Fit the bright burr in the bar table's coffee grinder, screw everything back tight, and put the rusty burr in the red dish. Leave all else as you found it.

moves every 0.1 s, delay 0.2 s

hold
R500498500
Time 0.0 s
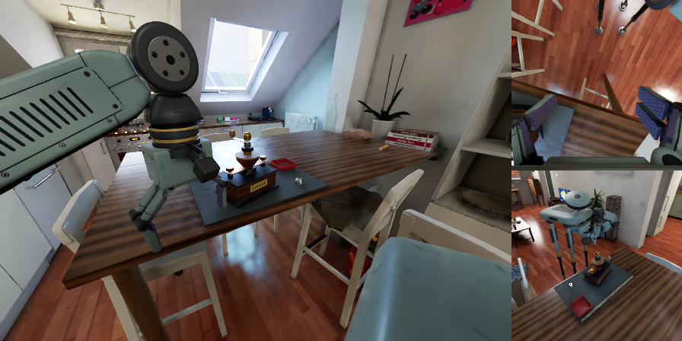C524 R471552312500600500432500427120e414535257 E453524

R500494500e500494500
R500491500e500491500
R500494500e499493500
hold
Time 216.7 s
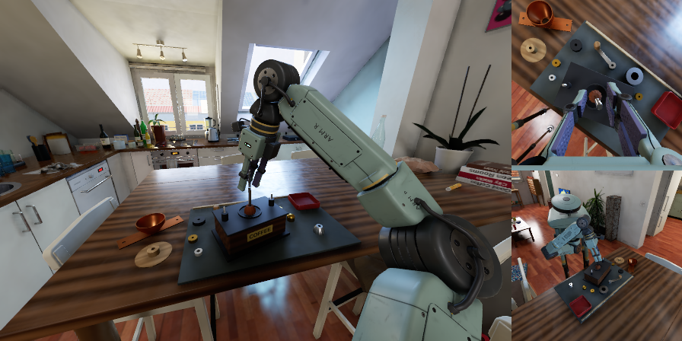C518 R494546357475593526562494578033e562547299 E513519

R501510500
hold
hold
hold
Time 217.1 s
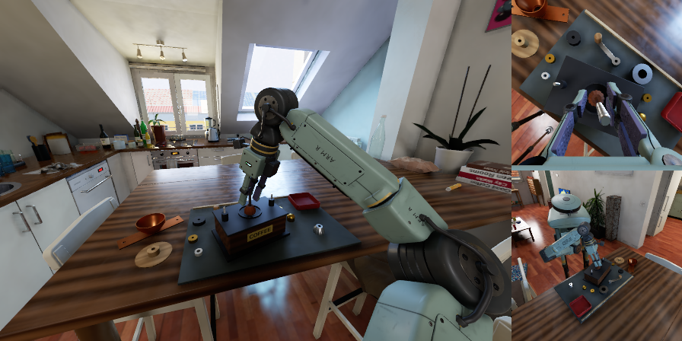C518 R494554357475593526562495578033e567553298 E513519

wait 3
R499505500500499500500
R499509499
R500513500
R500514500
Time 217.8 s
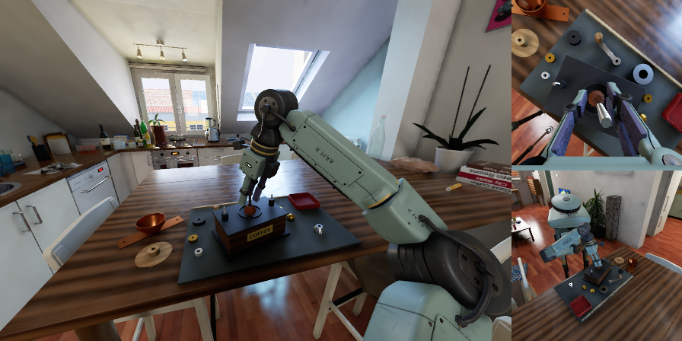C518 R494555357475593526561495579033e567553298 E513519

R500512500
R500509500
R500505500
hold
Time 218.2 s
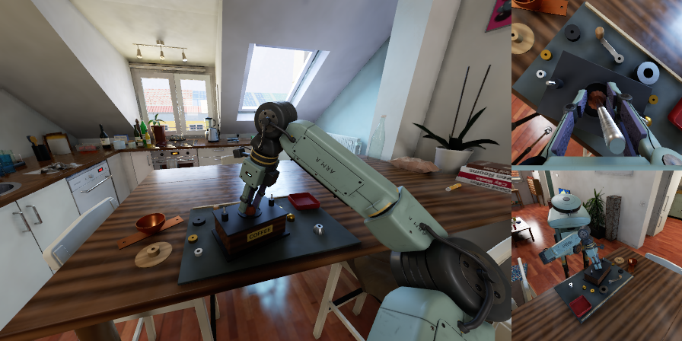C518 R494560357475593526561495579033e569556298 E513519

hold
R500500500499500500481
hold
R500500500500500500500
hold
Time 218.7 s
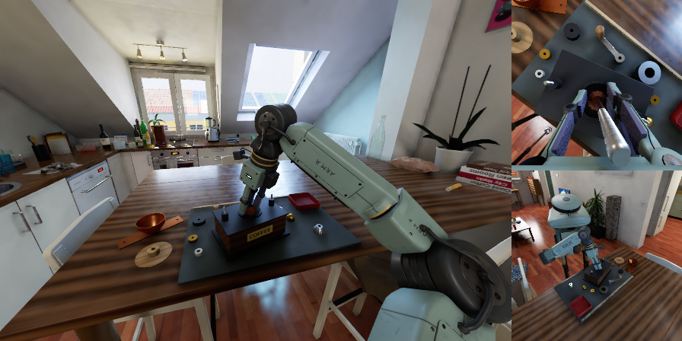C518 R494561357475593526561495579033e569557298 E513519

hold
hold
hold
hold
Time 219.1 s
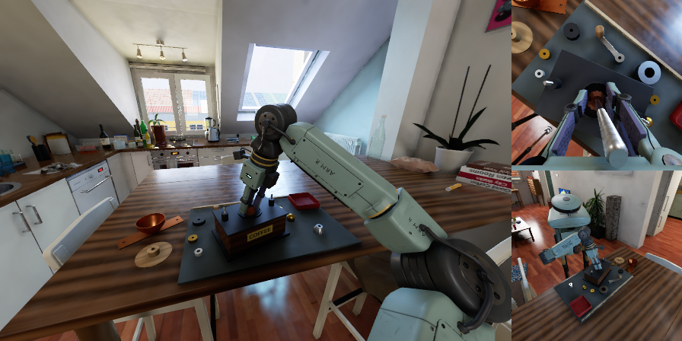C518 R494561357475593526561495579031e569557298 E513519

hold
hold
R500494499
R500487499
